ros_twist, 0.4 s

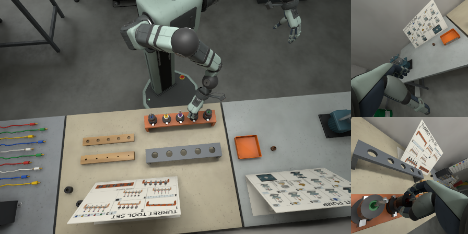R 436 -154 147, 0 0 -100, 21 -98 0, 27, tips 14 20 104, 21 59 105, 5 59 105, -9 36 47. L 429 346 354, 0 0 -100, -100 0 0, 81, tips 13 10 103, 18 -89 104, 3 -89 105, -11 -90 102. Base. Camera 664 -445 1087, -27 20 -94, 60 80 0

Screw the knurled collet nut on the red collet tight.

right_twist: {linear: {x: 0.001, y: -0.002, z: -0.006}, angular: {x: -0.01, y: 0.00, z: -0.32}}
right_gripper: {position: 0.010}
right_thumb: {thumb_x: 0.004, thumb_y: 0.055, thumb_z: -0.035}
right_index: {index_x: -0.003, index_y: -0.030, index_z: -0.012}
right_middle: {middle_x: -0.003, middle_y: -0.029, middle_z: -0.014}
right_ring: {ring_x: 0.000, ring_y: 0.000, ring_z: 0.000}
left_twist: {linear: {x: -0.001, y: 0.000, z: 0.000}, angular: {x: 0.00, y: 0.00, z: 0.00}}
left_gripper: {position: 0.081}
left_thumb: {thumb_x: 0.000, thumb_y: 0.000, thumb_z: 0.000}
left_index: {index_x: 0.000, index_y: 0.000, index_z: 0.000}
left_middle: {middle_x: 0.000, middle_y: 0.000, middle_z: 0.000}
left_ring: {ring_x: 0.000, ring_y: 0.000, ring_z: 0.000}
cmd_vel: {linear: {x: 0.000, y: 0.000}, angular: {z: 0.000}}
